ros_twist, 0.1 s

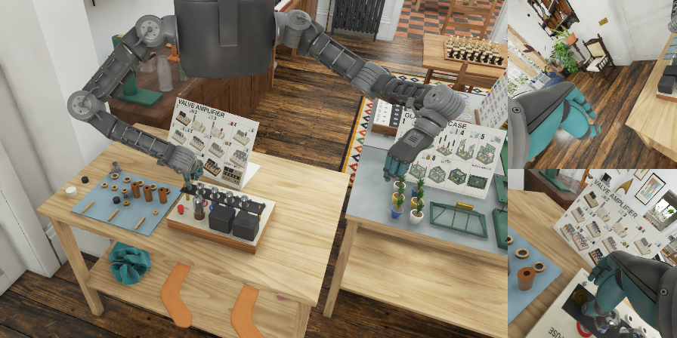R 217 -162 954, 0 0 -100, -93 38 0, 44, tips 13 16 124, 23 75 126, 6 74 126, -10 41 66. L 652 371 1290, 2 -5 -100, -49 87 -5, 4, tips 15 -33 124, 16 -61 125, 7 -43 74, -10 -40 66. Base. Camera 1348 -143 1936, -76 15 -63, 17 98 3

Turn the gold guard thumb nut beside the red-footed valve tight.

right_twist: {linear: {x: 0.018, y: -0.025, z: -0.002}, angular: {x: 0.00, y: 0.00, z: 0.00}}
right_gripper: {position: 0.026}
right_thumb: {thumb_x: 0.000, thumb_y: 0.000, thumb_z: 0.000}
right_index: {index_x: 0.000, index_y: 0.000, index_z: 0.000}
right_middle: {middle_x: 0.000, middle_y: 0.000, middle_z: 0.000}
right_ring: {ring_x: 0.000, ring_y: 0.000, ring_z: 0.000}
left_twist: {linear: {x: 0.000, y: 0.000, z: 0.000}, angular: {x: 0.00, y: 0.00, z: 0.00}}
left_gripper: {position: 0.005}
left_thumb: {thumb_x: 0.000, thumb_y: 0.000, thumb_z: 0.000}
left_index: {index_x: 0.000, index_y: 0.000, index_z: 0.000}
left_middle: {middle_x: 0.000, middle_y: 0.000, middle_z: 0.000}
left_ring: {ring_x: 0.000, ring_y: 0.000, ring_z: 0.000}
cmd_vel: {linear: {x: 0.000, y: 0.000}, angular: {z: 0.00}}
